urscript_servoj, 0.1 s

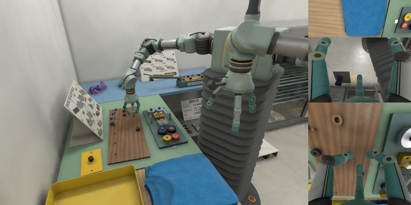R joints 73 81 -108 96 -114 65 60, 345 -533 70, 0 1 -100, -49 87 1, 37, tips 0 -27 146, 23 13 146, -23 13 147. L joints 99 33 -84 113 -119 120 -50, 436 122 360, 0 0 -100, 0 -100 0, 142, tips 0 82 147, 71 -41 147, -71 -41 147. Torso joints 497. Base. Camera 971 299 674, -63 -63 -46, -69 72 -4
servoj([1.2753, 1.4199, -1.8882, 1.6800, -1.9980, 1.1372, 1.0485]) # right
rq_move(188) # right
set_thumb([0.000, -0.027, 0.146]) # right
set_index([0.023, 0.013, 0.146]) # right
set_middle([-0.023, 0.013, 0.147]) # right
servoj([1.7356, 0.5764, -1.4691, 1.9640, -2.0812, 2.0897, -0.8741]) # left
rq_move(0) # left
set_thumb([0.000, 0.082, 0.147]) # left
set_index([0.071, -0.041, 0.147]) # left
set_middle([-0.071, -0.041, 0.147]) # left
set_torso([0.497])
set_base([0.000, 0.000, 0.0000])

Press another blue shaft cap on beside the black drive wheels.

servoj([1.2488, 1.3983, -1.9082, 1.6422, -1.9814, 1.0775, 1.0596]) # right
set_thumb([0.000, -0.026, 0.147]) # right
set_index([0.023, 0.014, 0.146]) # right
set_middle([-0.023, 0.013, 0.146]) # right
servoj([1.7366, 0.5773, -1.4683, 1.9657, -2.0805, 2.0905, -0.8735]) # left
set_base([0.000, 0.000, 0.0001])
